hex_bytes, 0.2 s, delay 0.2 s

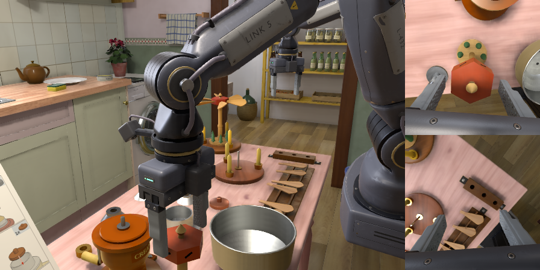R 293 229 1197, 0 100 0, 97 0 24, 78. L -35 288 428, 0 100 0, 61 0 80, 78. Base. Camera 482, 0 31 95, 100 1 0

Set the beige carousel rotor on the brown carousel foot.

8008008008008008004A280280280980B811800C46800800800
